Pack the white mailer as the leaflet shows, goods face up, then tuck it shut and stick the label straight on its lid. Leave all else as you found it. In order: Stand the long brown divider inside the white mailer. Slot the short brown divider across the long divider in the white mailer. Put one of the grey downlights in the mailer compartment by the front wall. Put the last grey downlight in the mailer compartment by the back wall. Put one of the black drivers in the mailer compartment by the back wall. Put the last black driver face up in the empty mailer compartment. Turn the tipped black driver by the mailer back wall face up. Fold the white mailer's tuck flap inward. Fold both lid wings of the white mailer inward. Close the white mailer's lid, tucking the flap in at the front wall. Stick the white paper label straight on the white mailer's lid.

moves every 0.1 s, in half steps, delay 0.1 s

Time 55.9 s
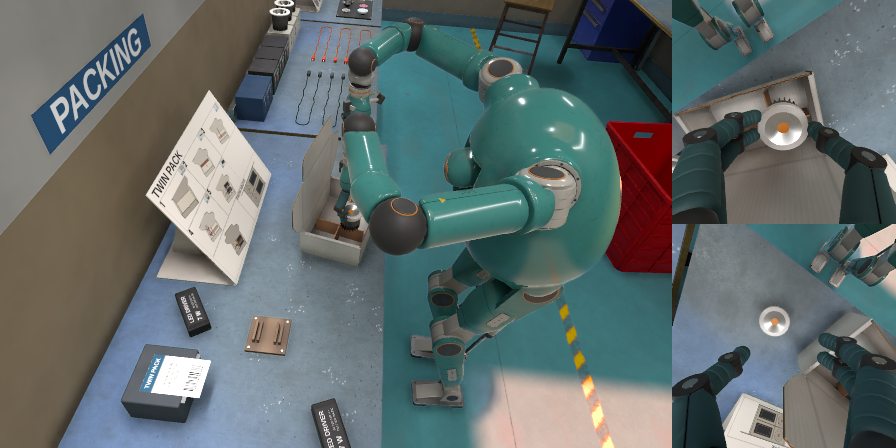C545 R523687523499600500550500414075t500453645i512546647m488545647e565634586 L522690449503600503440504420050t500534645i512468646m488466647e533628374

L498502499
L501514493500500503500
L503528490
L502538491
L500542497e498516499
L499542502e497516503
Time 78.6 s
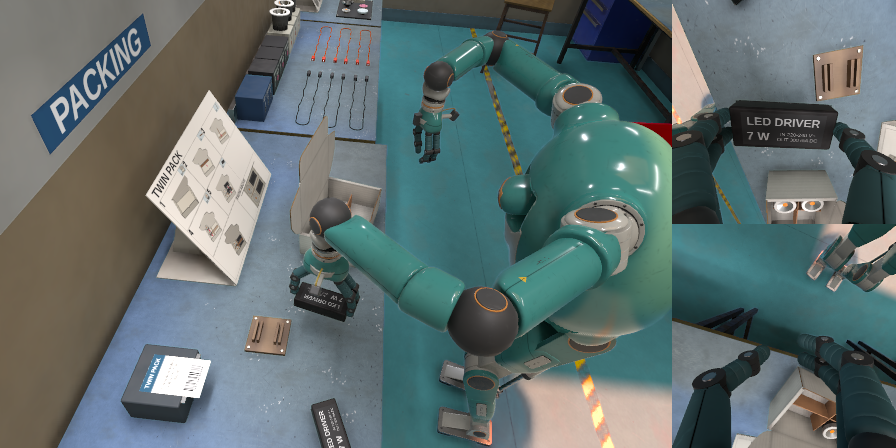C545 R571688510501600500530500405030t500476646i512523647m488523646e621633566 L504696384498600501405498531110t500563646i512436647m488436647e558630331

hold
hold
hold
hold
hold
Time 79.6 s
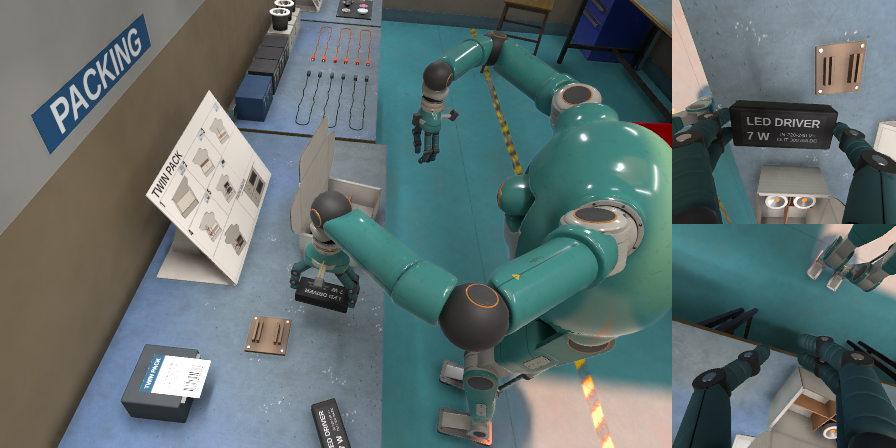C545 R571688510500600500530500405030t500476646i512523647m488523646e621633565 L506695391498600501402498520110t500563646i512436647m488436647e556630334

L526490623502442501500
L526492623504440501500
L523492623504440501500e464500587
L522492624504438501500e468498595
L521492626504438501500e473500602
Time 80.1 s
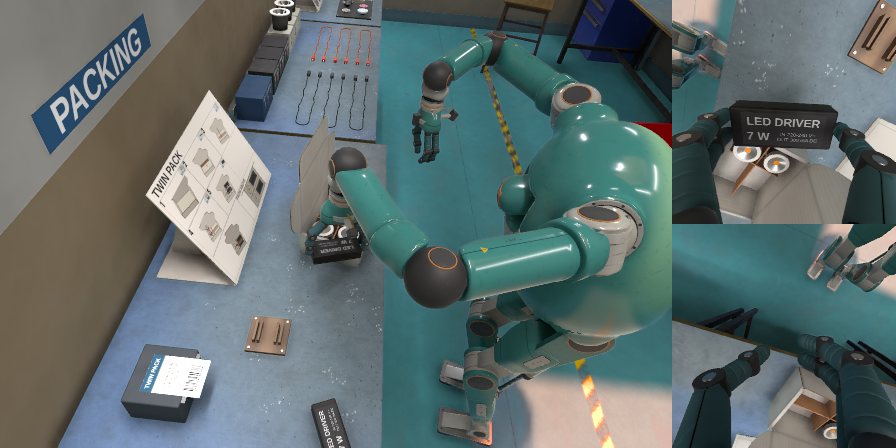C545 R571688510500600500530500405030t500476646i512523647m488523646e621633565 L512693423496600501405497468110t500563646i512436647m488436647e545632354

L517498623504440501500
L512498624504440501500
L506502624506440502500
L498508625506440502500
L489514620507442501500
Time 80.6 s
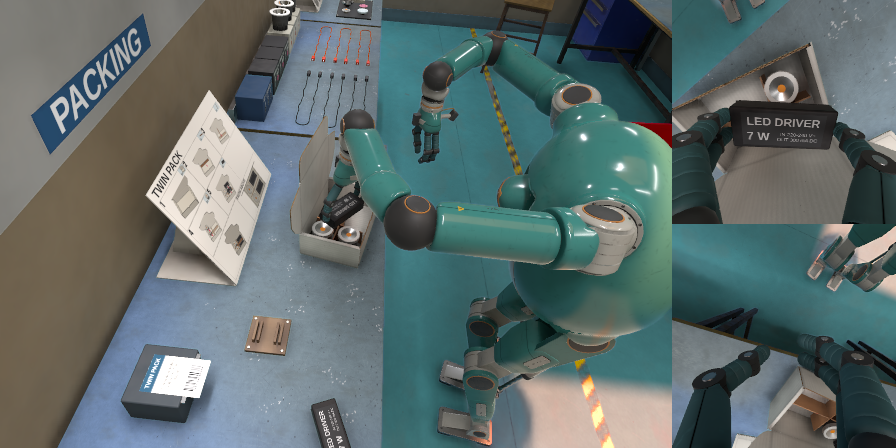C545 R571688510500600500530500405030t500476646i512523647m488523646e621633565 L516692460494600502441498419110t500563646i512436647m488436647e541633391

L479520597504452501500
L472520568504462501500
L480514533504478501500
L492504509
hold
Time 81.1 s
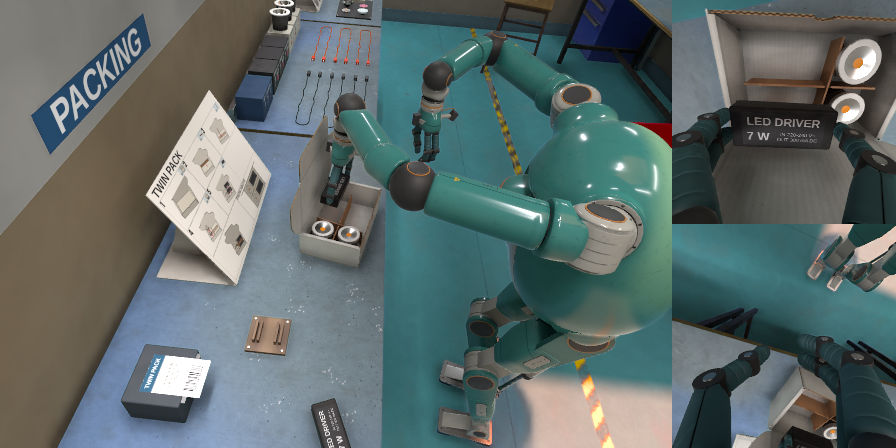C545 R571688510500600500530500405030t500476646i512523647m488523646e621633565 L512696479493600502472500404110t500563646i512436647m488436647e546636409

L498500499
hold
L500502500
L501514498510500498500
L501528498521500494500
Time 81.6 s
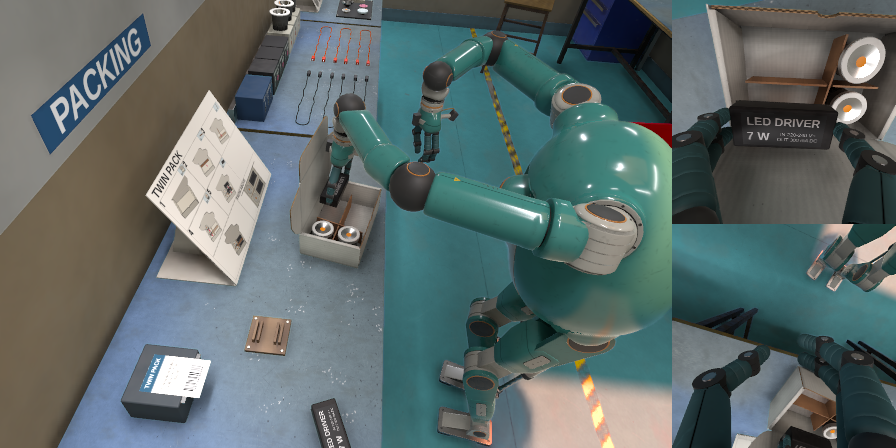C545 R571688510500600500530500405030t500476646i512523647m488523646e621633565 L512697479493600504472501404110t500563646i512436647m488436647e545637407

L501538498530500491500
L502540501530500491500
L500538500519500495500
L500534500
L500532500497502500500
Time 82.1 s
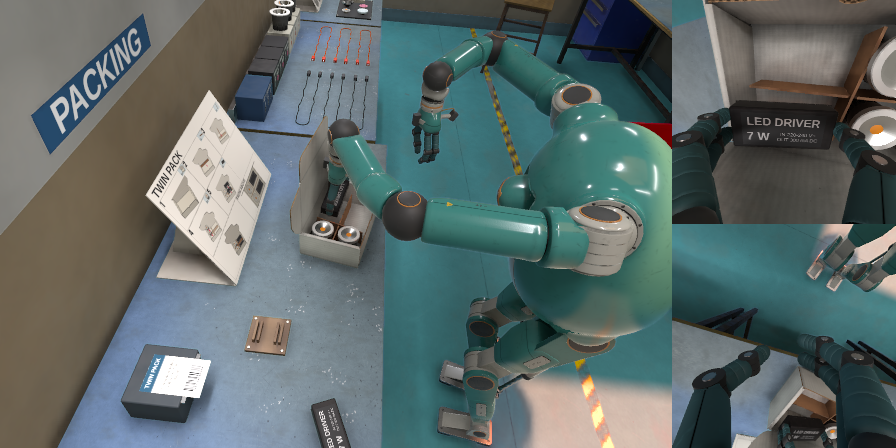C545 R571688510500600500530500405030t500476646i512523647m488523646e621633565 L512706479498597524473523407110t500563646i512436647m488436647e543646396

L498532499490500502500
L498530499486500504500
L498528499483500504500
L500524500483500504500
L500520500483500504500
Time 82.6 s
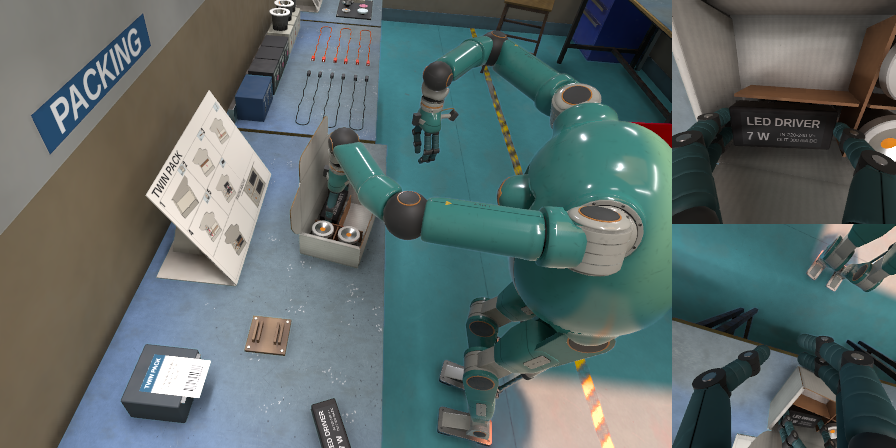C545 R571688510500600500530500405030t500476646i512523647m488523646e621633565 L512714479496599515472514405110t500563646i512436647m488436647e544647402

L500518500485500506500
L501518498486500504500
L500512500490498502500
Lt500491502i500506502m500509502
L500502500500500500500t500497501i500502501m500503501
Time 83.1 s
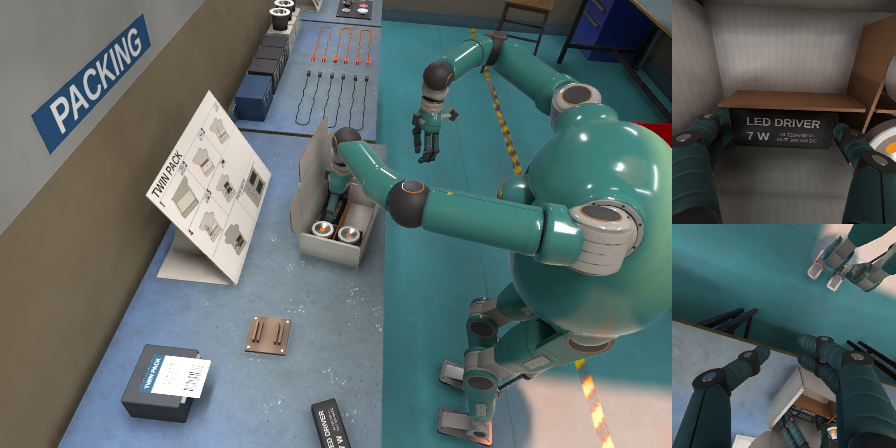C545 R571688510500600500530500405030t500476646i512523647m488523646e621633565 L512719479493600502472500404110t500563646i512436647m488436647e547648410

Lt500501500i500499500m500499500
Lt500502500i500499500m500499500
Lt500501500
hold
Li500501500
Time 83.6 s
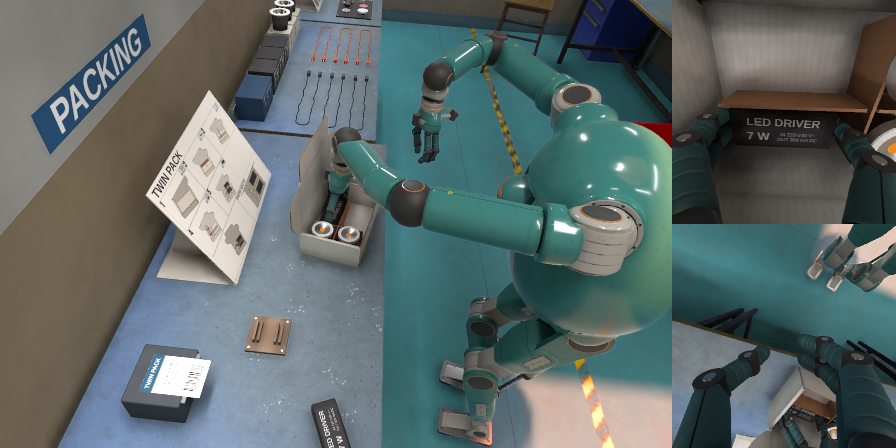C545 R571688510500600500530500405030t500476646i512523647m488523646e621633565 L512719479493600502472500404114t500565646i512434647m488434647e547648410

L500496500i500502500
L503472500
L504446498i500501500
L505432497
L506432489t500503500i500497500m500496500
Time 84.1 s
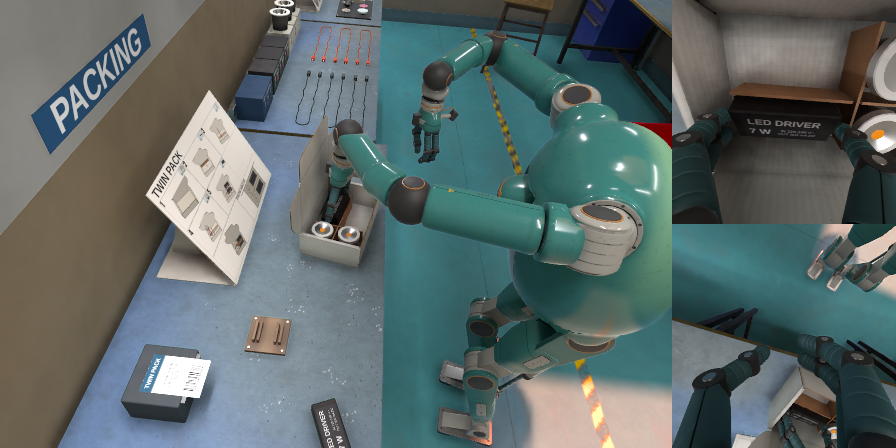C545 R571688510500600500530500405030t500476646i512523647m488523646e621633565 L513710478492600503472500404114t500566646i512435647m488434647e546643408

L505426463500496500500t500509500i500491500m500492500
L503426427501492498500t500509500
L502440398500488497500
L500458383500488497500t500501499i500499500
L500474378500488497500
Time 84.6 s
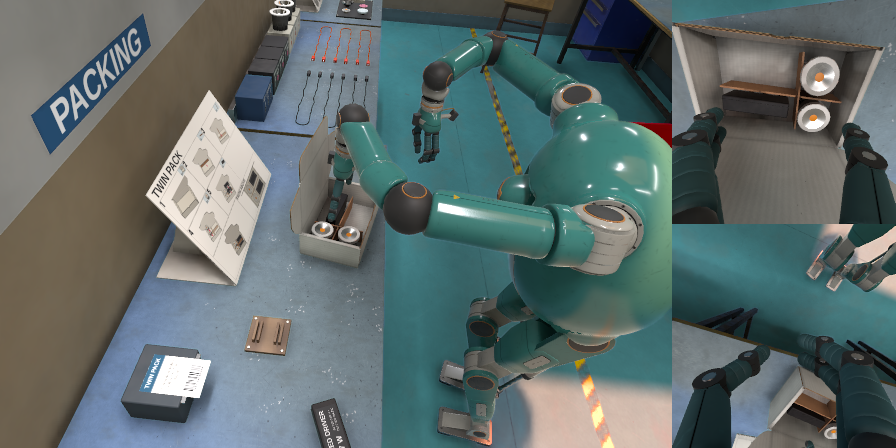C545 R571688510500600500530500405030t500476646i512523647m488523646e621633565 L513694461493600502478501402126t500575646i512426647m488426647e541635392

L499482375500488497500
L498488374498488496500
L498494374498488496500
L497498375500488497500e531486393
L498500377500488497500e538484397
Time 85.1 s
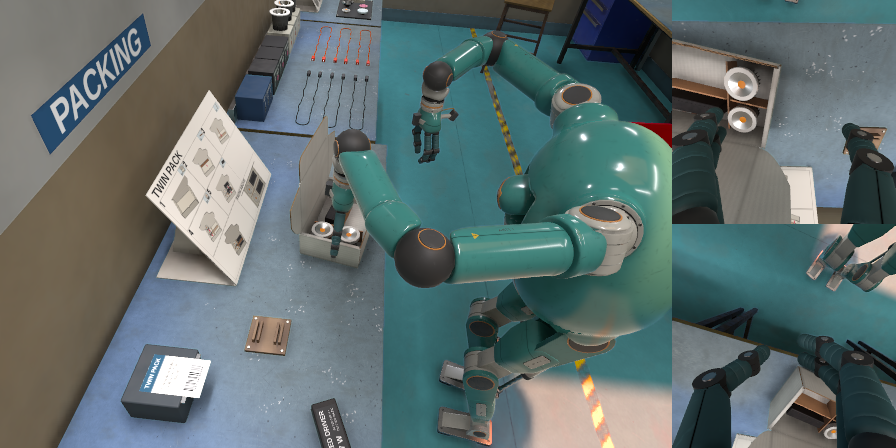C545 R571688510500600500530500405030t500476646i512523647m488523646e621633565 L513690428495600502489501401126t500575645i512426647m488426647e543631360

L498502377500488497500
L498508374500488497500
L497506375500488497500
L497510375500488497500
L498512377500488497500
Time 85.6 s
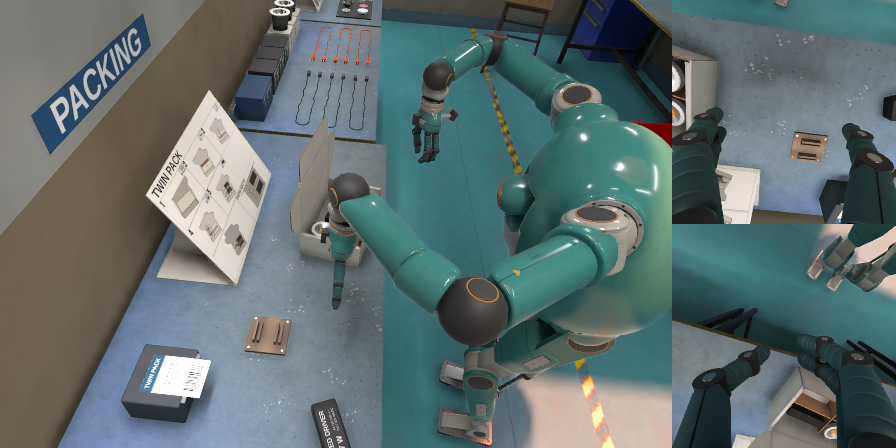C545 R571688510500600500530500405030t500476646i512523647m488523646e621633565 L512691394496600502501502400126t500575645i512426647m488426647e556628334

L498514377498488499500
L497516375498488499500
L497518375500486497500
L497520378500486497500
L497522378498488499500
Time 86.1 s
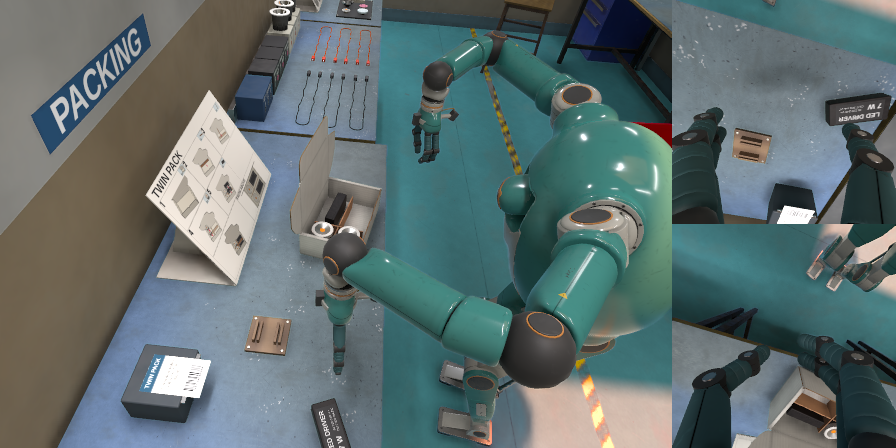C545 R571688510500600500530500405030t500476646i512523647m488523646e621633565 L511695360498600501513502401126t500575645i512426647m488426647e571625318

L497526378498488499500
L497528384498488499500
L498530402498490499500
L499528426498492499500
L499516460
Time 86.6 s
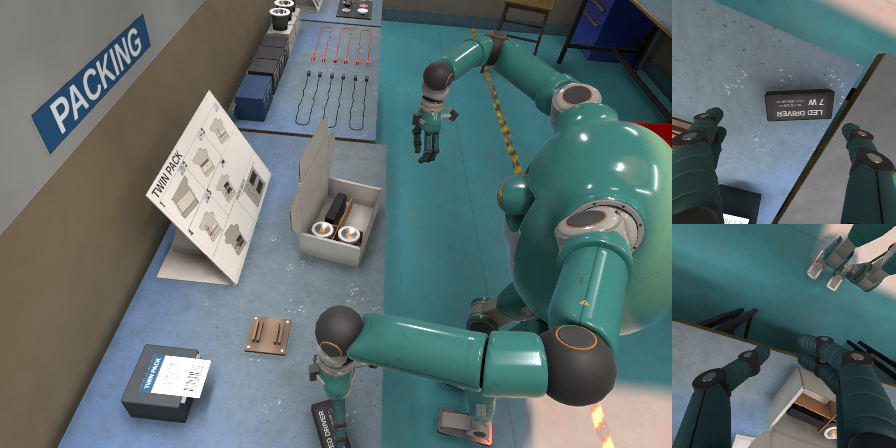C545 R571688510500600500530500405030t500476646i512523647m488523646e621633565 L511702331500600500523500403126t500575645i512426647m488426647e580623312

L499506486
hold
hold
L500500503
hold
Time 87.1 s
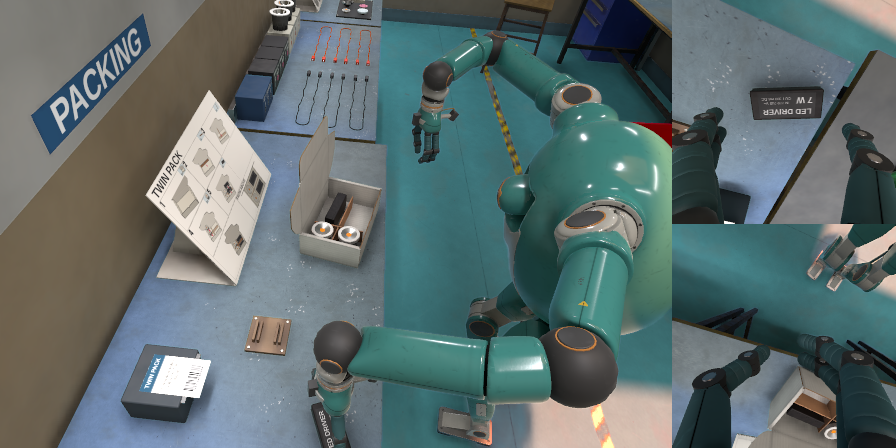C545 R571688510500600500530500405030t500476646i512523647m488523646e621633565 L510704327500600500524500403126t500575645i512426647m488426647e581623312

L503512500500496500500
L507534495500490500500
L509550495500488500500
L508552496500490500500
L504548498e491508505
